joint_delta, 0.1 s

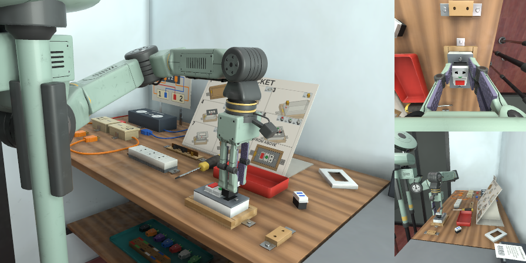R joints 3 105 78 118 71 94 -10, 398 -370 91, 0 0 -100, -92 40 0, 35. Torso joints 585. Base. Camera -281 -521 384, 91 33 -27, 35 -94 4

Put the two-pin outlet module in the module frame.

R500500501500501499499494 B500500500
